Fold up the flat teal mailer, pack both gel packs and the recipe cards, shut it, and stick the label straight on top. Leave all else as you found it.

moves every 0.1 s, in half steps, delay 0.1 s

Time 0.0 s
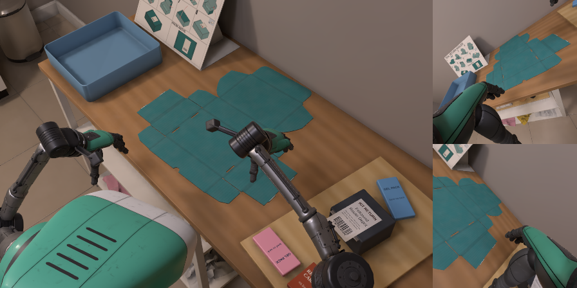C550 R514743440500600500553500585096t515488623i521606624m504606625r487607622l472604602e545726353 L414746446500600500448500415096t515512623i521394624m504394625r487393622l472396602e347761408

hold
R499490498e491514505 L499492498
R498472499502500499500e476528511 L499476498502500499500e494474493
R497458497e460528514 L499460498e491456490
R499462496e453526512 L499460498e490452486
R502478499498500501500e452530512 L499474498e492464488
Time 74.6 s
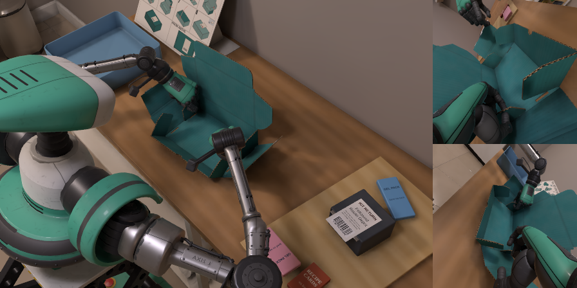C550 R492762456528596508454506589029t516516607i516577607m506544574r490540566l478539560e503726350 L460780528520595525421500562000t518464606i519450607m507455563r490457556l478458551e351744526

hold
hold
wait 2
R501502502
R502504501
hold
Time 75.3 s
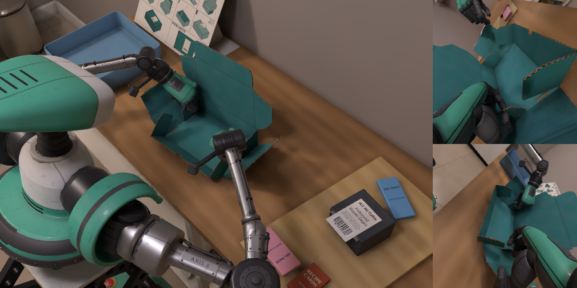C550 R492762456528596508454507588029t516516607i516577607m506544574r490540566l478539560e503726350 L460780528520595525421500562000t518464606i519450607m507455563r490457556l478458551e351744526

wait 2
Rt502501500i500502501
Rt523512504i500515506m500500512r500499503
Rt544532499i501537506m498520541r499503524l500499510
Rt551552486i504555494m497570548r496537552l494516537
Rt532563471i509547487m498603519r493590539l484556541
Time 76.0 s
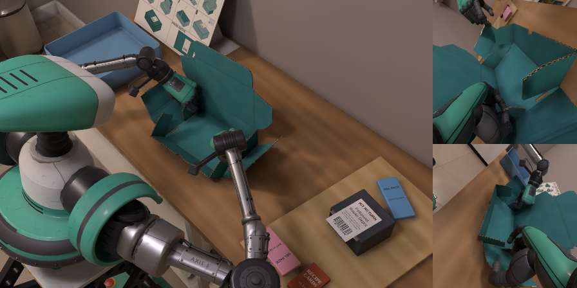C550 R492762456528596508454507588027t537526611i516593614m506544589r490539572l478538561e503726350 L460780528520595525421500562000t518464606i519450607m507455563r490457556l478458551e351744526

Rt501560466i508525488m500586492r494597510l478580517
Rt486540476i507509492l485565494
Rt489519486i503502497m501511491r499523485l494533483
Rt494505497i501489506m501496503r500503498l500509491
Rt501498503i498466513m501473512r501485509l501498501
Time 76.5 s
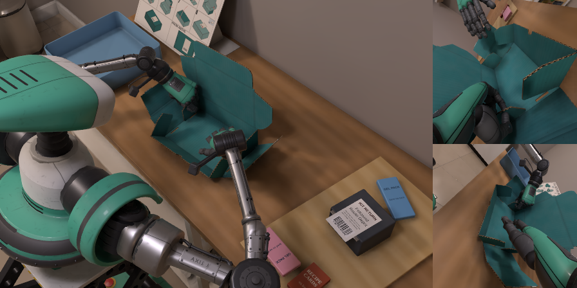C550 R492762456528596508454507588026t560602573i526639600m504648607r483639603l459618590e503726350 L460780528520595525421500562000t518464606i519450607m507455563r490457556l478458551e351744526

Rt502496505i497450507m500451510r503461512l505478510
Rt502496505i498460498m500447499r503450504l508461508
Rt502497503i499476495m500465494r503459496l507460499
Rt503496502r501476491l505473495
Ri500494498m500494497l502488496
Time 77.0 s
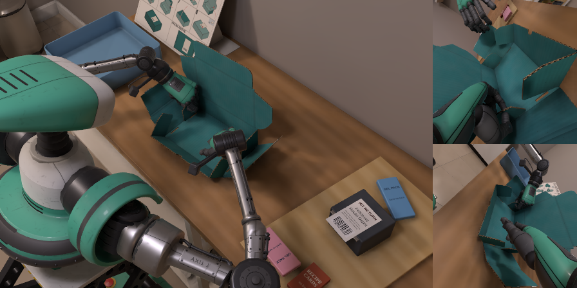C550 R492762456528596508454507588000t562598579i523587607m505590614r486589611l466583597e503726350 L460780528520595525421500562000t518464606i519450607m507455563r490457556l478458551e351744526

Rr500496497l501494498
R500506500499498498500t501499500i500492493m500492493r500493494l501493494
R497524497503498495500i500493495m500493494l501493494
R497540497t498501500i500494496m500493496r501494496
R500544500501500502500t500501500i500497500m500497500r501497500l500497500
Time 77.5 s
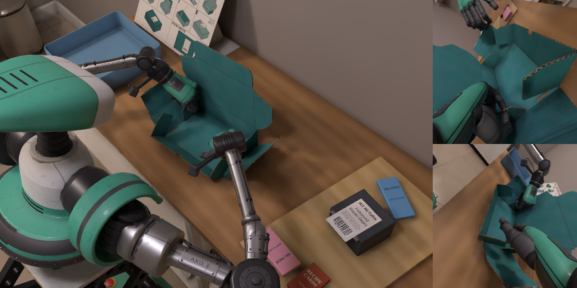C550 R492765455530595509453507588000t564595580i523575601m505578606r487573601l469565587e503726349 L460780528520595525421500562000t518464606i519450607m507455563r490457556l478458551e351744526

R509536510493500511500
R516522518486500523500t501500500r500499501
R522514525482500530500
R524514526481498533500m501500502e519522557
R524516526481498528500
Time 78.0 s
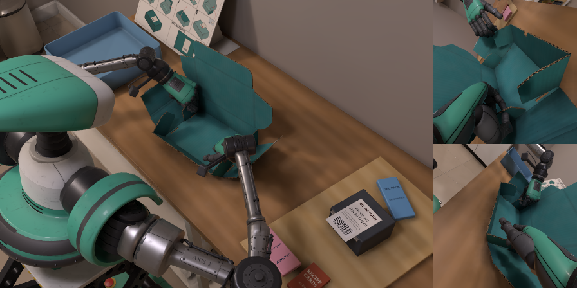C550 R495771459515599502452506588000t564596580i523573601m504575606r487571602l469563588e505731357 L460780528520595525421500562000t518464606i519450607m507455563r490457556l478458551e351744526

R524518526487500519500m501501503
R523522527492500509500
R523524527
R522524525
R522526525
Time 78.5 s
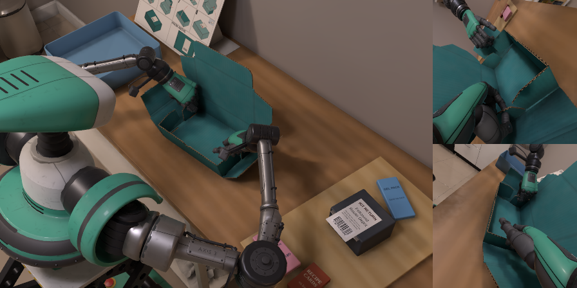C550 R500774464503600495451506587000t565596580i523573601m505576607r487571602l469563588e507734365 L460780528520595525421500562000t518464606i519450607m507455563r490457556l478458551e351744527

R519526522m500501501
R512526511498500501500
R505524503m500500499
Ri500500502
Ri500501503
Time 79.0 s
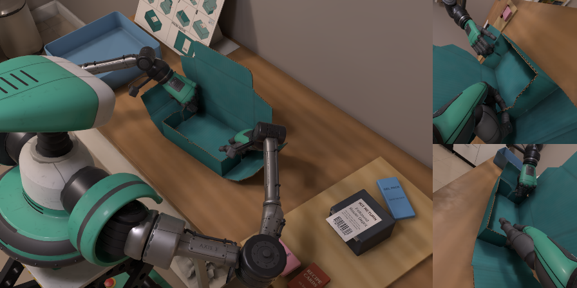C550 R503778469502600496451505587000t565596580i523572599m505576608r487571602l469563588e507737369 L460780528520595525421500562000t518464606i519450607m507455563r490457556l478458551e351744526

Ri500501504
Rm499499499
Ri500501505
Ri500502505
hold
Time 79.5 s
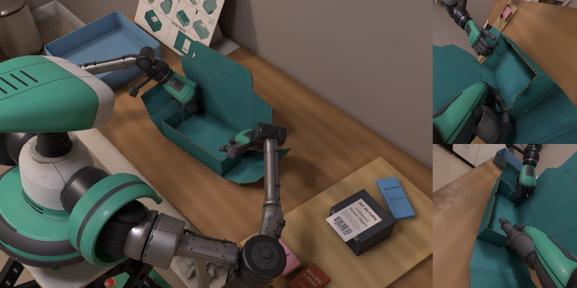C550 R503778469502600496451504587000t565596580i523572600m505576607r487571602l469563588e507737369 L460780528520595525421500562000t518464606i519450607m507455563r490457556l478458551e352744526

Rm500500501
hold
Ri500503504
L502502501500500500500
Rm500501500
hold
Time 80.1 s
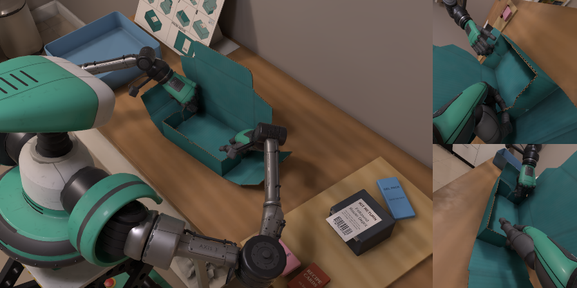C550 R503778469502600497451504587000t565596580i522572601m505575607r487571602l469563588e507737369 L460780528520595525421500562000t518464606i519450607m507455563r490457556l478458551e352744526

L501502502
Rm501500500 L502502501
Ri501503504
hold
L501502502
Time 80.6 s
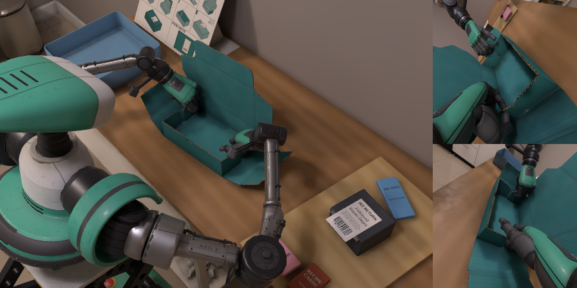C550 R503778469502600497451504587000t565596580i523572602m505576607r487571602l469563588e507737369 L460779528520595525421501562000t518464606i519450607m507455563r490457556l478458551e352745526

hold
Rm499500500 L499504502t501491496i502509493
Ri500504503 L499508502t500499500i500501500
L499510502499498502500t500501500i500499500
Lt500502500i500498501
L501506502t501503500i500498500
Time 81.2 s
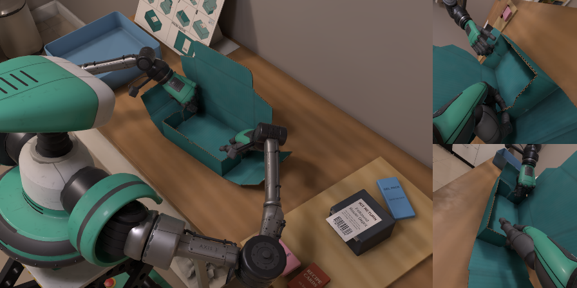C550 R503778469502600496451504587000t565596580i523573602m505576607r487571602l469563588e507737369 L460780528519595524421500561000t518465606i519449608m507455563r490457556l478458551e351745526

Lt500503500i499497500
Ri500502503 Lt500507500i499489500m500501504r500501502l500501501
Lt499511501i498484500m500501507r500502506l501502505
Ri501500502 Lt499510500i498485500m500500505r500501504l500502504
Ri501499502 Lt499505500m500500504r500503504l501502504
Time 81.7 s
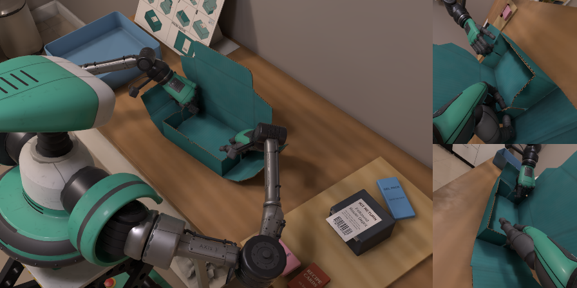C550 R503778469502600497451504587000t565596580i522575603m505576607r487571602l469563588e507737369 L460780528519595524421500561014t518475607i518436608m507457567r490459559l478460553e351745526

Ri501499501m500500501 Lt499500500m500500504r500502504l500501504
Ri501499501 Lt500498500m500500505
Ri501498501m500501501 Lt500498500m500500506
Rm500501501 L502504501m499499507r500500502l501500502
Ri501498500 Lm499499508
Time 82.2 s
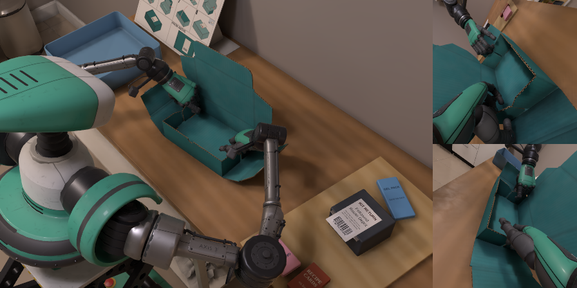C550 R503778469502600497451504587000t565596580i523574603m505575607r487571602l469563588e507737369 L460780528519595525421500561018t517476606i517430608m507457570r490461564l478461558e351744526

Ri501498500 Lm499499508r500499501
L501494502m500498509r500499501
Ri501497500 L501468502m500498508
L499440502
L498422501498500501500m500499499
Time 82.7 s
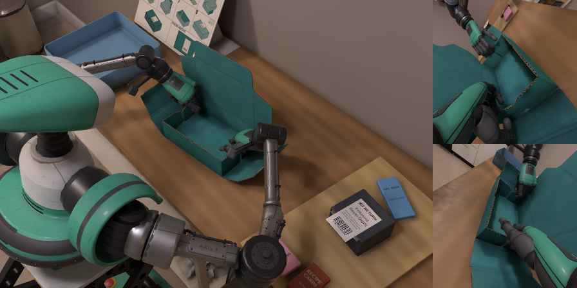C550 R503778469502600497451504587000t565596580i523574602m505575607r487571602l469563588e507737369 L460775528519595524421500561018t517476606i517430608m506455580r490460566l479461560e352743527

Ri500498501m499502502 L490420501492500502500m500500497
Ri500498501 L478422502484500503500m500500496
L465428502475502505500
L457434504468502505500m500501498
L456442505464504506500
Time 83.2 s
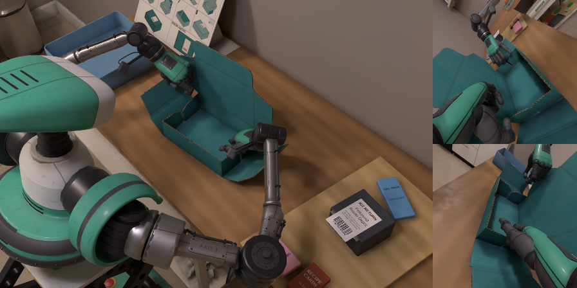C550 R503778469502600497451504587000t565596580i523573601m505576608r487571602l469563588e507737369 L455758528518597515421505561018t517476606i517430608m506455576r490460566l479461560e351738529

L456446505464502506500m500501499
L463456503471502507500m500501499
L480476502482502503500
Ri500498501
hold
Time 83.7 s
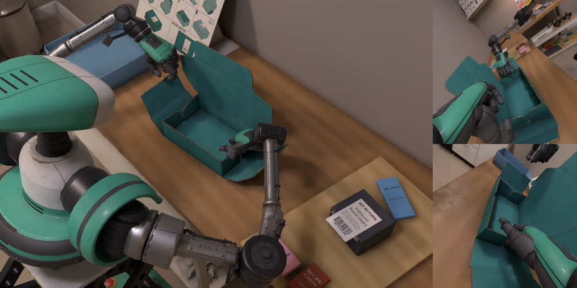C550 R503778469502600497451504587000t565596580i523573601m505576608r487571602l469563588e507737369 L445746527514598490422518560017t517476606i517430608m506457575r490460566l479461560e348736529

L502500499501500502500
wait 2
L502502501
hold
Rm499501500 Lt500500501i500500501
Lt501505508i499493510m500499510r500500503l500500501
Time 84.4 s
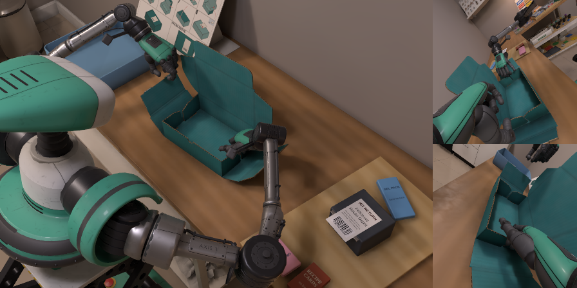C550 R503778469502600497451504587000t565596580i523573601m505576608r487571602l469563588e507737369 L445746527514599490422517560017t517476606i517430608m506457574r490460566l479461560e349736529

Ri501499501 Lt501517516i500480517m499492529r499501521l501503511
Lt500528516i501469514m498465546r497478548l499493535
Lt500529509i504473506m498446540r496444552l495462547
Lt499521502i502487501m499451522r498440534l492439533
Rm499502501 Lt498510499i504495499m500473505r500457509l493442509
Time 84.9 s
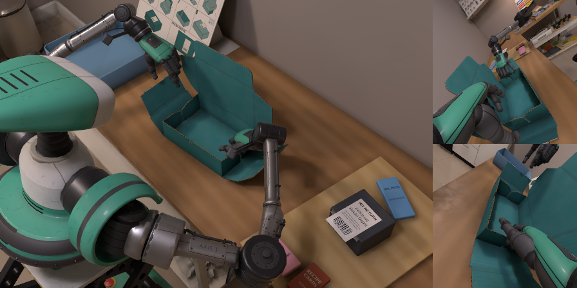C550 R503778469502600497451504587000t565596580i523573601m505575607r487571602l469563588e507737369 L445746527514599490422517560083t517505624i518397625m504417624r487427621l476444604e349736529

Lt498504499m500485500r501483499l498470496
Rm499502502 Lr500489498l500488495
Lr500493499l500495497
hold
Rm499501501
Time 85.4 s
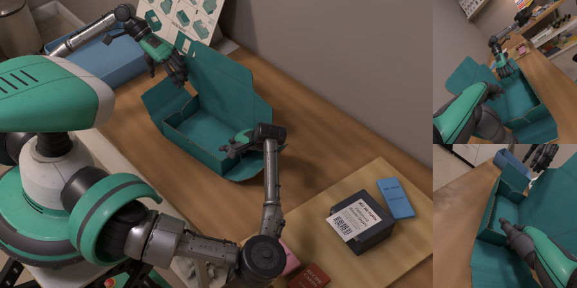C550 R503778469502600497451504587000t565596580i523573601m505576608r487571602l469563588e507737369 L445746527514599490422517560096t515512623i521394624m504394626r487393622l472397603e349736529

Ri501499501
hold
hold
hold
Ri500500501m499500501
hold
hold
hold
Ri501500502m500501501
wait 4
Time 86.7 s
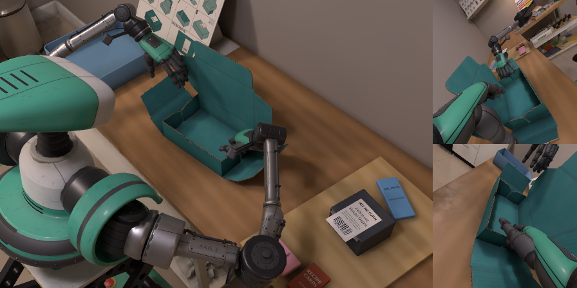C550 R503778469502600497451504587000t565596580i523573601m505575608r487571602l469563588e507737369 L445746527514599490422517560096t515512623i521394624m504394626r488393622l472398603e349736529

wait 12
Rm499502500
hold
hold
Ri500499502m499501501
hold
hold
hold
hold
Rm500500501
hold
hold
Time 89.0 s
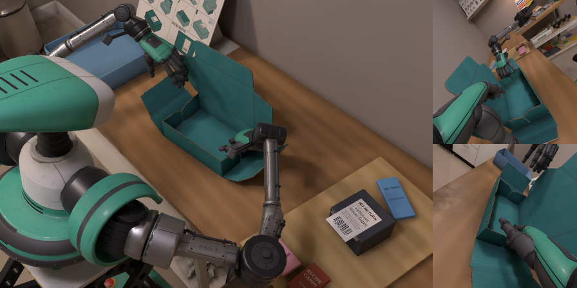C550 R503778469502600497451504587000t565596580i522573602m505576607r487571602l469563588e507737369 L445746527514599490422517560096t515512623i521394624m504394626r488393622l472398603e349736529

L477508528494502493500t500490501i500510501m500505499r500506500l500505503e469498495
Ri501500501 L449516555487504485500t500484501i500516501m500511499r500511500l500510505
L432520572484504480500t500485501i500515501m500511500r500512500l500511505
L431522571484504482500t499487500i500512500m500513500r500512500l500511503
L438528566485504484500t499487500i500513500m500513500r500512500l500512501
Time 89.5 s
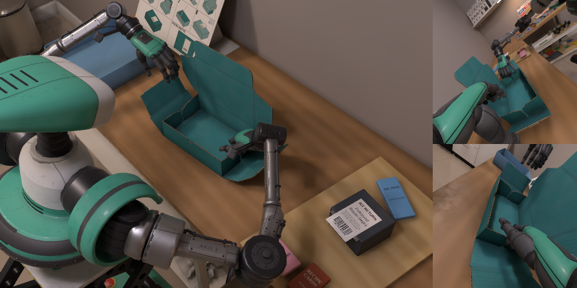C550 R503778469502600497451504587000t565596580i523573601m505576607r487571602l469563588e507737369 L436748537524595481426530560074t516497624i521410625m504405625r488405622l472408608e338736527

L446538558487504485500t500486500i500512500m500512500r500512500l500512500
L464558540490502488500t500488500i500511500m500512500r500512500l500510500
L481572520494502495500t500497500i500505500m500511500r500512500e489514491
L499580502t500498500i500504500m500505500r500505500e496518493
L510574493t500498500m500505500r500505500e500518494
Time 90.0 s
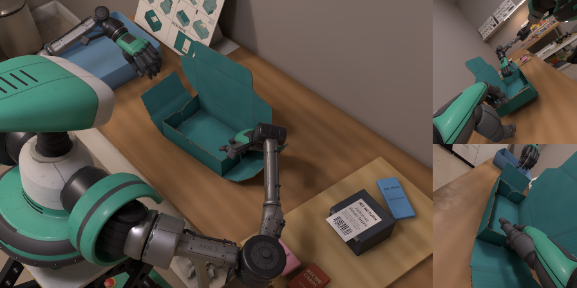C550 R503778469502600497451504587000t565596580i523573601m505576607r487571602l469563588e507737369 L426759547533591473431542559043t515482624i521425625m504422625r488421622l472423609e334739524

L528548475500500500500t501494499i500504500m500501500r500502500
Ri500500502 L543514462t500499500i500501500m500502500
Rm499501501 L553490453t500496500i500502500m500501500
L555478452t500501500i500498500
L553470453t500501500
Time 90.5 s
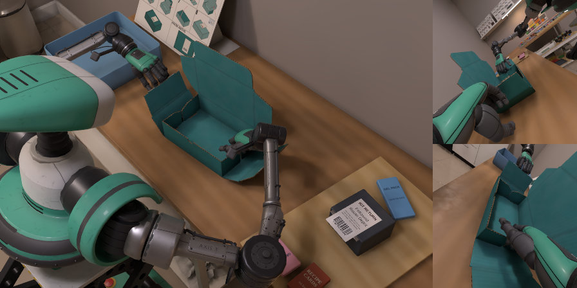C550 R503778469502600497451504587000t565596580i523573602m505576607r487571602l469563588e507737369 L434768539532591473431542559036t515478624i521428625m504427625r488426622l472424609e337744524

L553470453
L553474453
L553484453e527502507
L546492459501500502500
L538500468504500505500
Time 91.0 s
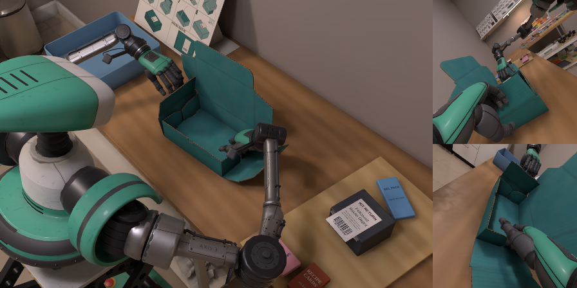C550 R503778469502600497451504587000t565596580i522573602m505576607r487571602l469563588e507737369 L446762529532591473431542559038t515480624i521426625m504427625r488426622l472424609e342745525

L532508474506500507500m500499501
L531516476509500508500
L525524480509500510500
Rm499500501 L522526483509500510500m500499500
L514520490i500496501m500498500
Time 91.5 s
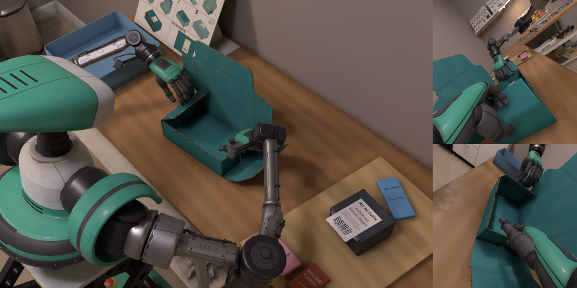C550 R503778469502600497451504587000t565596580i522573602m505576607r487571602l469563588e507737369 L454765522526594479428533561036t515480624i521429625m504428625r488426622l472424609e349745526

Ri501500501 Lm500497500
L502506499i499496501
Rm500501501 L502504499501500502500m500498500
Lm500500501
Ri501499500 Li500497500m500501500
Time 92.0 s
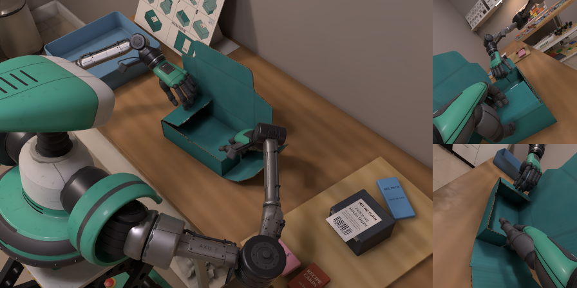C550 R503778469502600497451504587000t565596580i523573602m505575607r487571602l469563588e507737369 L455766520524595480428531562039t515480624i520427626m504426625r488426622l472424609e350745526

R501516496 L504508501506500507500
R501514496 L508512500516500518500
R501510496 L512518499526500524500
R501508496 L512526499534498517500i500501500
R499506498 L510530499540498507500i500502500
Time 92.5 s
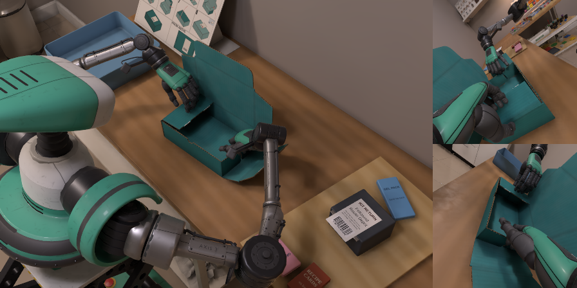C550 R503778469502600496451504587000t565596580i523573601m505576607r487571602l469563588e507737369 L456768520515598489425518564040t515480624i521424626m504426625r488426622l472424609e354743527

R499504498 L507530502539498499500
R499502498i500500501 L507524502536498489500i500502500
L505522503534498480500
L503522503532500476500e459500495
L504524505532500474500t500499500i501502500e457500494
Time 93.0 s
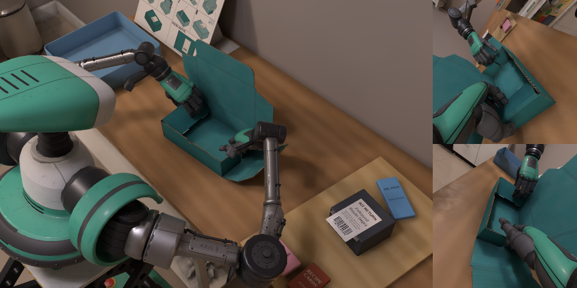C550 R503778469503600495451505587000t565596580i523572601m505576608r487571602l469563588e507737369 L458774522518596521424500565039t515480624i521426626m504427625r488426622l472424609e351743527

Ri500501501 L506524505531500472500
L506522505529500472500
L504522505529500472500
Ri499501501 L504524505531500472500
L503520503525500478500t500498500
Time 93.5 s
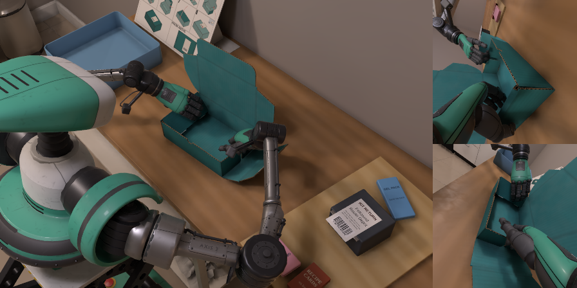C550 R503778469503600495451506587000t565596580i523573602m505576608r487571602l469563588e507737369 L460779524541578547424500565039t515481624i522427626m504427625r488426622l472424609e340744524

Rm501500500 L503512503i499501499
L503504503503500497500
Rm500499499
Lt500498500i500502500
Ri501500500
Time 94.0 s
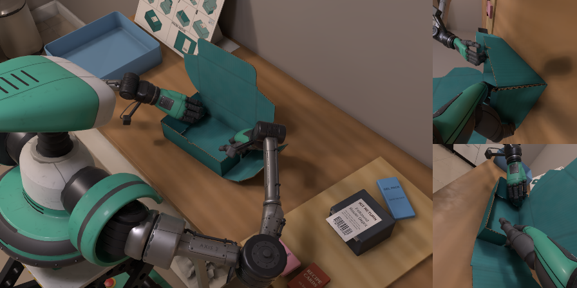C550 R503778469503600495451506587000t565596580i522573602m505576608r487571602l469563588e507737369 L460780525546571553424500566039t515480624i521426625m504427625r488426622l472424609e338745523

hold
Lt500498500
Rm500501501 Lt500499500i500501500m500503500r500503500l500502500
L501502502i500499500m500505500r500505500l500504500
Lr500505500l500504500
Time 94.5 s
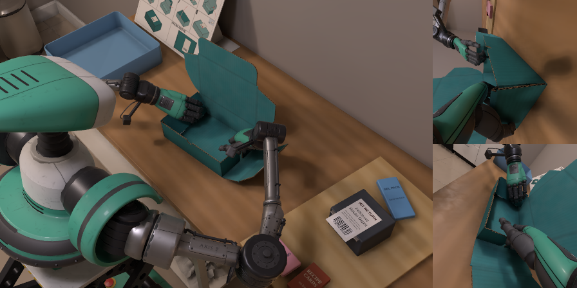C550 R503778469503600495451506587000t565596580i523573602m505575607r487571602l469563588e507737369 L460781525546571553424500565038t515480625i521426625m504428625r488427622l472425609e338745523

L499502502m500505500r500505500l500505500
L499502502m500505500r500505500l500505500
L499502504m500505500r500505500l500505500
L499502504t501489498i500505499m500502499r500501500l500501500
L497500505t502477494i500511498m500504498r500499500
